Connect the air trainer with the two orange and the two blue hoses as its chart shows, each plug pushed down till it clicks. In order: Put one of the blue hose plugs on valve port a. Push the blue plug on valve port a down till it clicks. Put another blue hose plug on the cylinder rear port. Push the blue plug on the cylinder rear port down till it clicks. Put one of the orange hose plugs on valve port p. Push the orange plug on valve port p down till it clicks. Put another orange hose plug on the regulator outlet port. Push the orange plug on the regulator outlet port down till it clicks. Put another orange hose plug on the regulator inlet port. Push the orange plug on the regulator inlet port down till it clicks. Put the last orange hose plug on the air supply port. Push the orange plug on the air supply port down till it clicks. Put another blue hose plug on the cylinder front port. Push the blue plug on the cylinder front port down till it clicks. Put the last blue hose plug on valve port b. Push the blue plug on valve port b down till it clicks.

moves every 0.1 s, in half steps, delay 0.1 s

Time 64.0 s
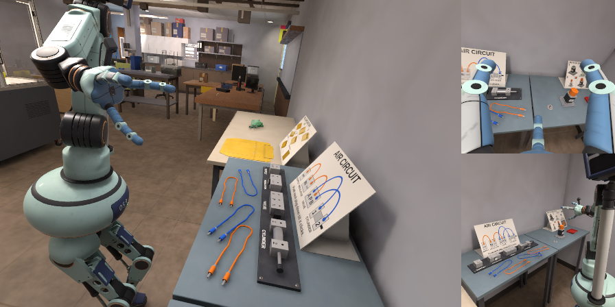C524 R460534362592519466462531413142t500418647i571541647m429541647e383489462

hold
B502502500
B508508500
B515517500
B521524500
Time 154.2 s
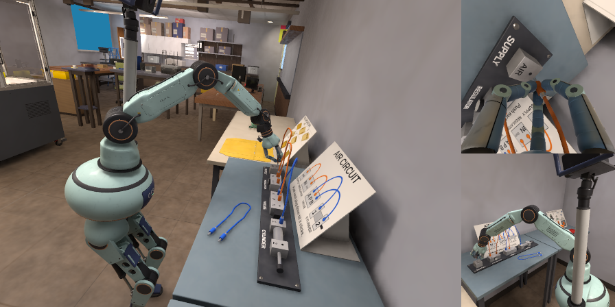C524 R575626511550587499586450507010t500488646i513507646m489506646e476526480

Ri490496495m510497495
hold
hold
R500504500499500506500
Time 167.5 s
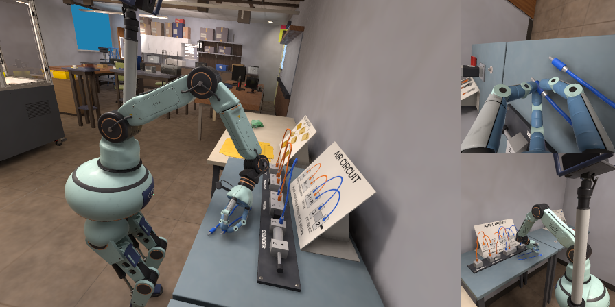C524 R510639392466568435543573554008t500490644i513504645m488504645e480526441

R505486496503502461500m511498495
R511484492504504462500
R516482491508504464500
R521480486511506463500t500501500
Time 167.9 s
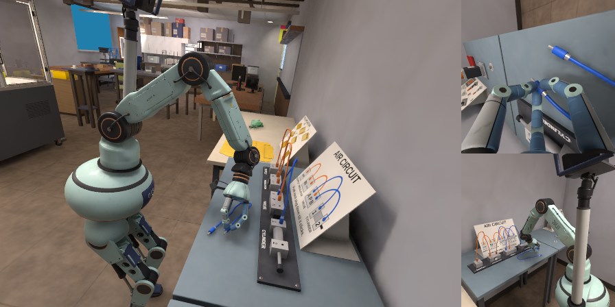C524 R513636391483576437561558554008t500490644i513504645m488504645e475519440

R526480484512506464500
R533480481515506467500
R539480478517506468500
R543480475521508468500i488498495
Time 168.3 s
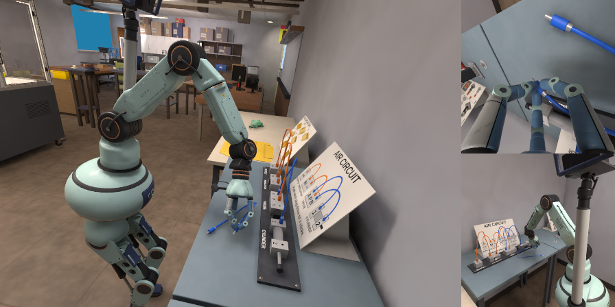C524 R519632387501584446575535555008t500490644i513504645m488504645e468512437

R545482474523508469500
R548482473525506470500
R548482473526506473500i488498494
R549484472527506474500
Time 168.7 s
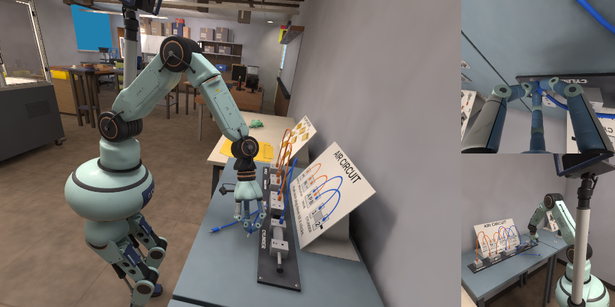C524 R531628382519591462584504554008t500490644i513504646m488505645e463509430

R548488473529504475500
R546490477531502476500
R543490480532502478500
R539494482532500478500
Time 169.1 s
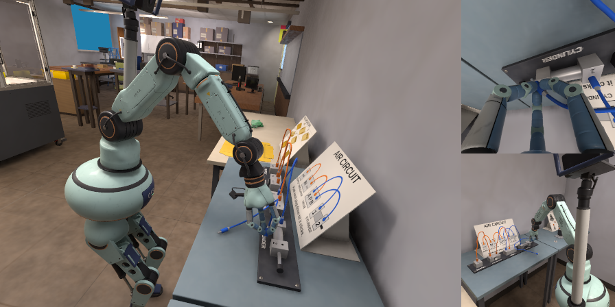C524 R542625377534592482584478549008t500490644i513504645m488505645e463512423

R535496485534498479500
R531500489534496479500
R528502490535496480500
R523502492535496480500i487499494
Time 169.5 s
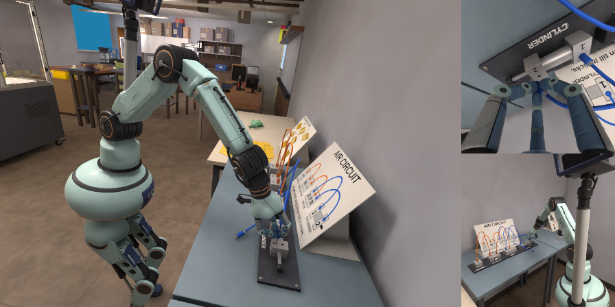C524 R549625374547588504579455542008t500490644i513504645m488505645e464518414

R519504494535494480500
R515504497534492479500
R511506497531492480500
R505510498521494486500
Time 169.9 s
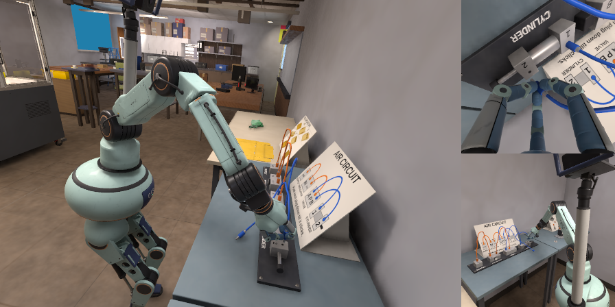C524 R553625374557578524571438533008t500490644i513504645m488505645e465524407

R502512501
R499508502
hold
hold
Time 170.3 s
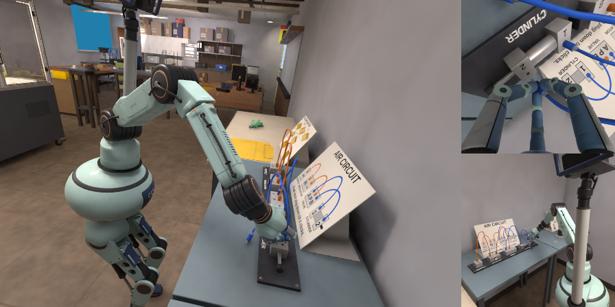C524 R554627374560574530568433530008t500490644i513504645m488505645e465528403

Ri487500494
hold
hold
hold
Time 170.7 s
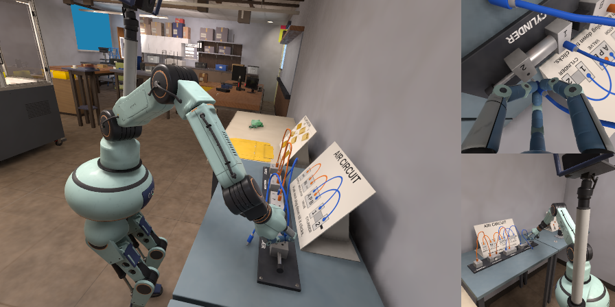C524 R554627374560574530568433530008t500490644i512504645m488505645e465528403

hold
hold
hold
hold
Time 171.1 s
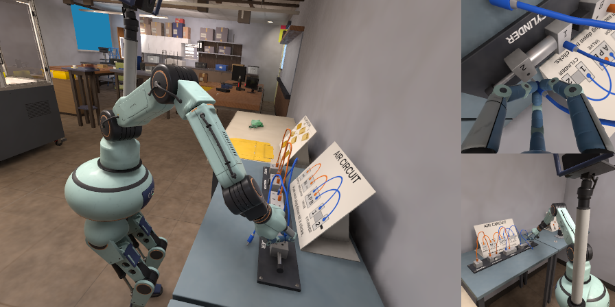C524 R554627374560574530568433530008t500490644i512505645m488505645e465528403

hold
hold
Rt501500500
Ri487499494
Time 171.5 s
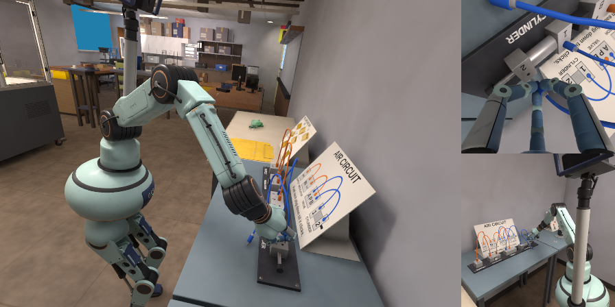C524 R554627374560574530568433530008t500490644i512505645m488505645e465528403

Rm512498495
hold
R500500500502500501500
R497502501503500506500
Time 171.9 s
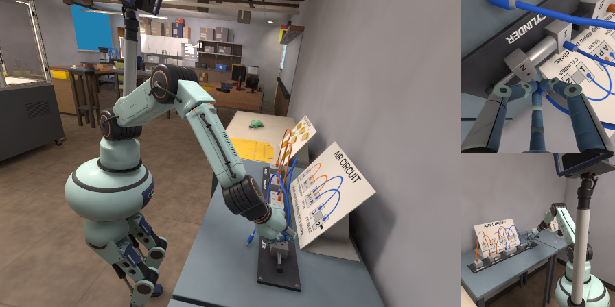C524 R554627374560574530568433530008t500490644i512505645m488505646e465528402

R496504503505500507500
R499508502
R500512500m512497494
R500510500
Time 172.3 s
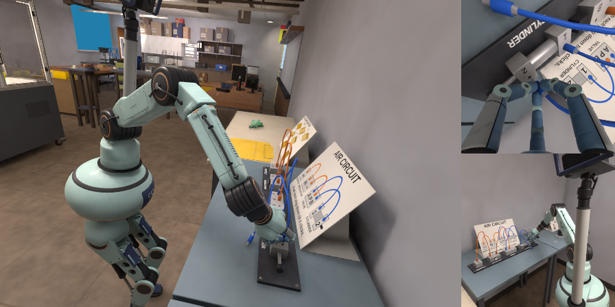C524 R553629374557575532570435528008t500490644i512505645m488505646e466530402

R500508500
R500510500
R500510500
Ri488499494m512498494
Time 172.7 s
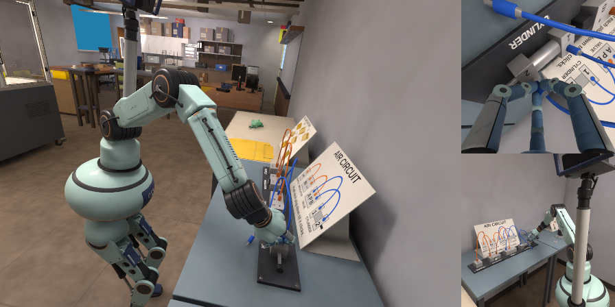C524 R553630374557575532570435529008t500490644i512505645m488505646e466531401

hold
hold
hold
Rm512498495
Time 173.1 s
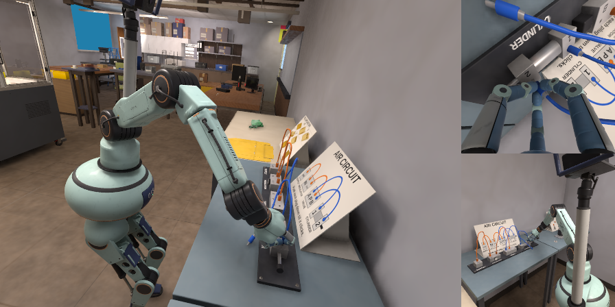C524 R553630374557575532570435528008t500490644i512505645m488505645e466531401

hold
R500508500
R500512500t500499500
hold
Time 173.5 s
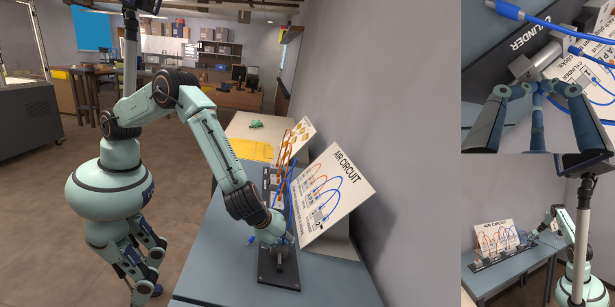C524 R553631374557575532570435528008t500490644i512505645m488506646e466531401

R502506501
Rt500503499i491496496m510495495
hold
hold
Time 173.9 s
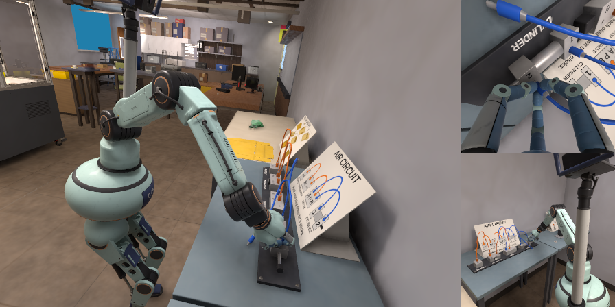C524 R553632374557575532570435528008t500491644i512505645m488506645e467531401

Ri490497496m510496495
Ri492498497m508497497
R502500501t500501500i497499499m503499499
R502496501t500499500i501500500m499500500
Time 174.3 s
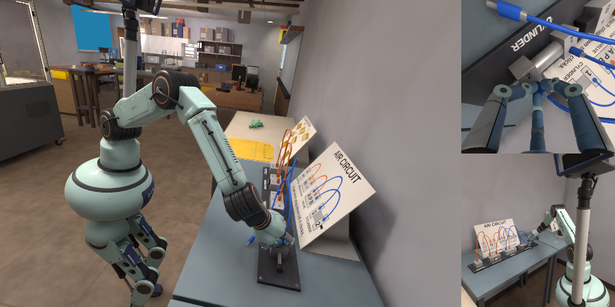C524 R553631374557575532570435528008t500491644i513505645m488506646e466531401

R504492502495502504500t500497500i502501500m498501500
R504486502491506509500
R503482504488506510500
R501484503486506509500
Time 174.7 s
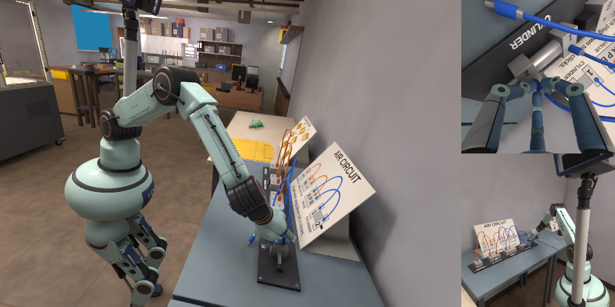C524 R553629374555580526574440530013t500488644i515506645m486506646e466528404

R500490500i499500500
R500496500496502503500t500498501i499501500
Rt500496502i500502501m499501501
Rt500500502i497501501m503500501
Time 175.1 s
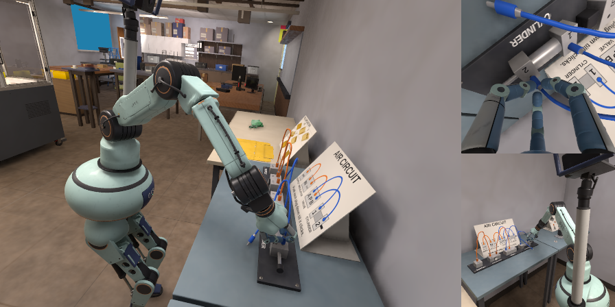C524 R553628374553582522576443531014t500486645i514507646m486507646e466526406

Ri497500501
Rt500503501i496499500m504499500
Rt500502499i496498498m505498498
Rt500507496i489494494m511494494
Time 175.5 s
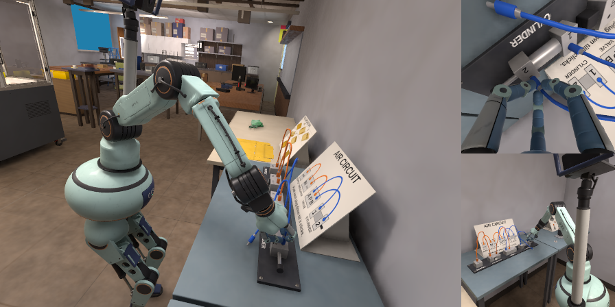C524 R553628374553582522576443531010t500488646i512507647m489506647e466526407

Rt500511493i484491490m515491490
Rt500511494i484491490m516491490
Rt500511495i483491490
Rt500511495m516492490
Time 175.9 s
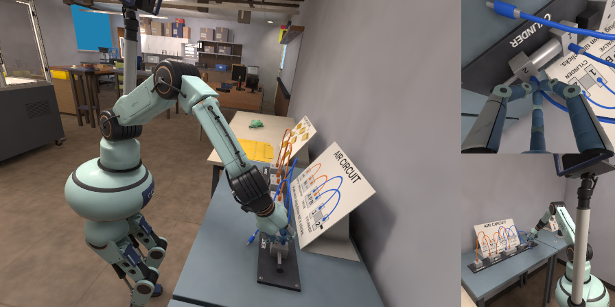C524 R553628374553582522576443531005t500491644i510505645m491504645e466526406

R500506500
R500512500
R500518500t500511494i482491489m517491489
R500522500t500512493i480489487m520489487
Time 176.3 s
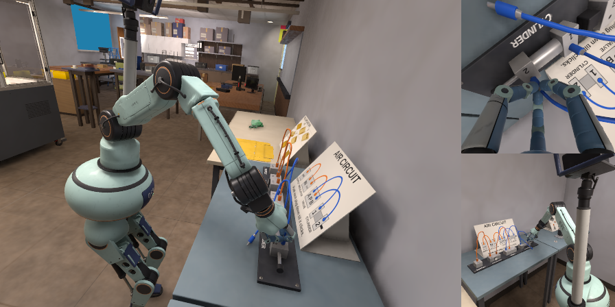C524 R553629374553582521576443531004t500493644i510505645m491505645e466526406

R500524500t500514492i478488485m522487485
R502526501t500514491i477487483m523487483
R502522501t500512493i478488485m521487485
Rt500508495i483490489m517490489
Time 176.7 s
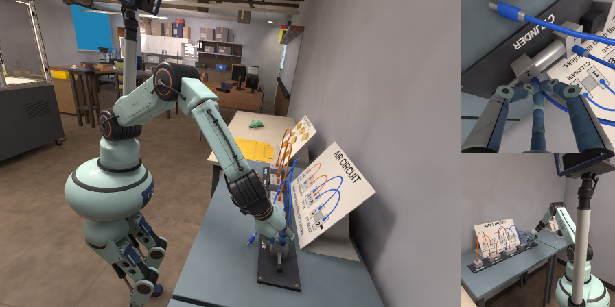C524 R553630374554582522576442531003t500494643i510506645m491506645e467527406

Rt500504498i488493493m512492493
R504518502t500499500i493496497m506495497
Rt500499501i494496498m505495498
hold
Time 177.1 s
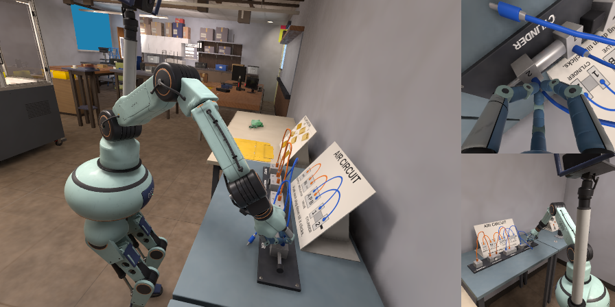C524 R553630374554582522576442531005t500493644i511507645m491507645e467527406

hold
Rm506495497
R504516502
R504514502
R504512502
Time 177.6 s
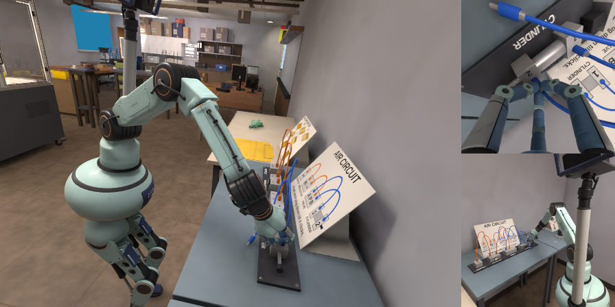C524 R553630374554582522576442531005t500493644i511507646m491507646e467527406

R504510502t500496501i497498499m502497499
Rt500489502i504502500m495502500
R504510502t500485502i508505501m490505501
Ri509505501m490505501
R502500501i507504501m492504501
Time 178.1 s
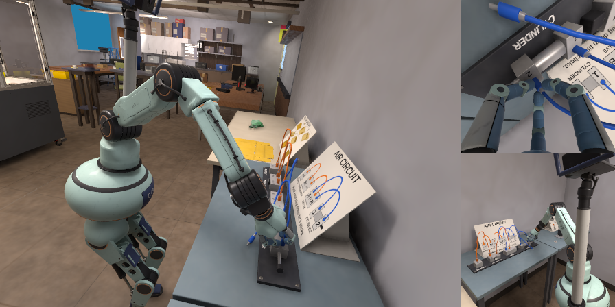C524 R553631374553582522576443531017t500483646i514509646m486508646e467527406

R498494499i503501500m497501500
R495492497t500497501
R489490494499500502500t500499500
R476482494493500510500
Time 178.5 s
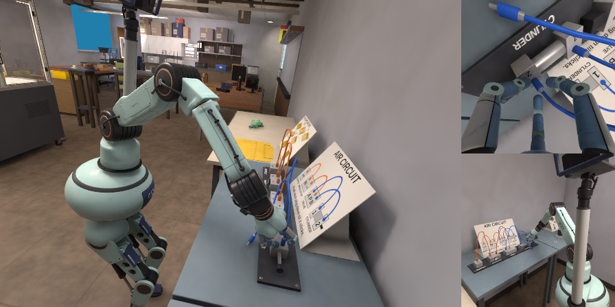C524 R553630374553582522576443531031t500477646i520512647m480512646e466527406

R461476493486498518500
R445472501481498524500
R434474513478498529500
R434486535477498531500
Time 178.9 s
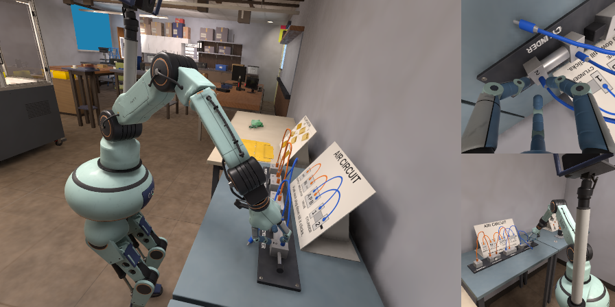C524 R543625373541590512582457537031t500477646i520511646m480511646e462516412

R440500559476498533500
R451516571476500533500
R464528572477500531500
R475538559478498529500
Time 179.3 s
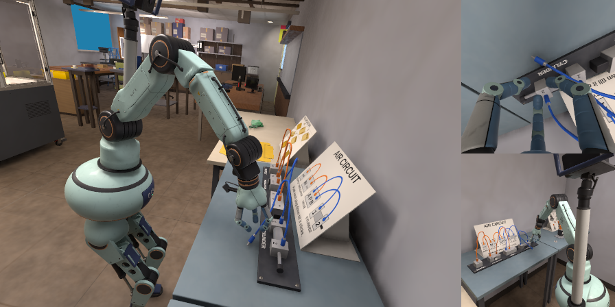C524 R530626385520598496589483543031t500477646i520511646m480511646e461509424

R484540543479498527500
R493538526479498527500
R497532514479498527500
R500518504486500518500
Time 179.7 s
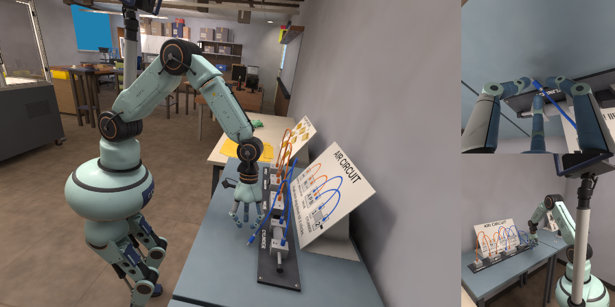C524 R526634393501598480589508546031t500477646i520511646m480511646e468514430

hold
hold
hold
R505508487501500498500
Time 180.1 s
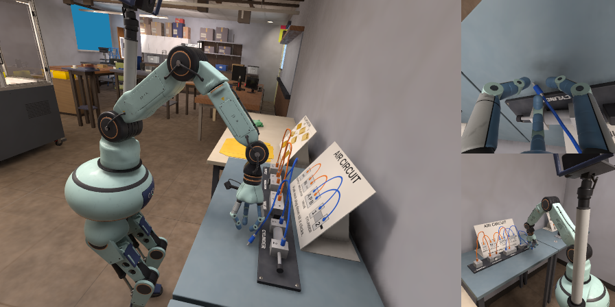C524 R526635393496597476588515545031t500477646i520511646m480511646e469515431

R512516473500498496500t500505498i493496497m507496497
R516520470500498496500t500502500i498499500m502499500
R520520475500500496500t500506498i492495497m508496497
R519522485t500498501i502501501m498501501
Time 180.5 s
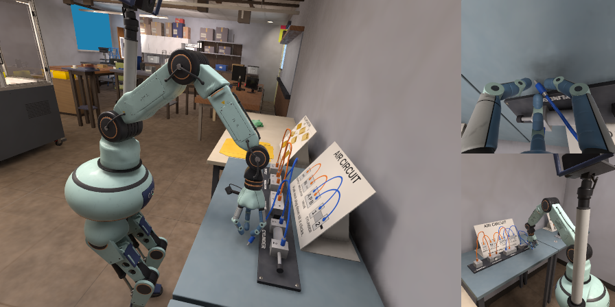C524 R529639388498597477588512546024t500480646i517510645m483510645e472519427

R516520495501500498500t500498501
R509514500m496502502
hold
Ri501501501
